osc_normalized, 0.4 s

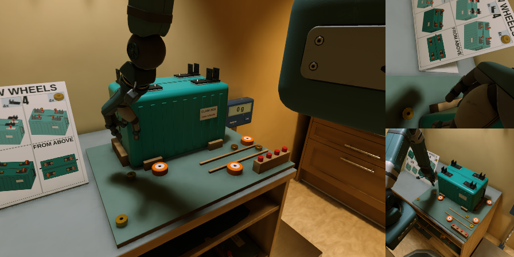R 558 132 149, 2 -22 -98, 85 51 -10, 22, tips 15 21 124, 15 72 125, 6 44 75. Base. Camera 57 334 399, 69 -60 -41, -65 -76 1

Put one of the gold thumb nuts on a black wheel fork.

[0.014, 0.000, -0.463, 0.116, -0.081, -0.151, 0.52, 0.000, 0.000, 0.000, 0.000, 0.000, 0.000, 0.000, 0.000, 0.000, 0.000, 0.000, 0.000]
